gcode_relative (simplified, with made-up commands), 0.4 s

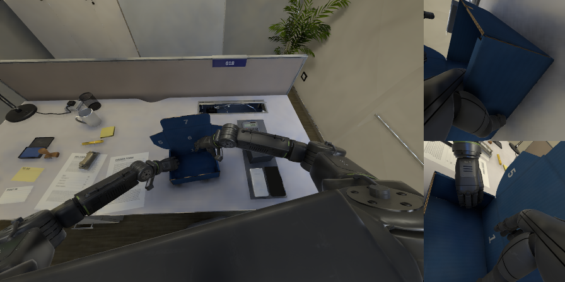R 443 -63 871, 0 0 -100, 61 80 0, 81, tips 12 -10 103, 18 88 105, 3 90 105, -11 90 102, -23 88 85. L 463 113 761, 45 1 -89, -2 100 1, 5, tips 12 -30 104, 17 -47 104, 4 -48 104, -10 -49 102, -23 -52 91. Base. Camera 121 -18 1459, 54 -13 -83, -23 -97 0

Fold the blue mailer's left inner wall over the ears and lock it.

T1 G91 G1 X0.1 Y-0.7 Z-0.6
T2 G91 G1 X0.2 Y-0.7 Z0.0 A0.0 B0.0 C0.0 S0.0
M100 (base) 2.7 -84.2 6.2
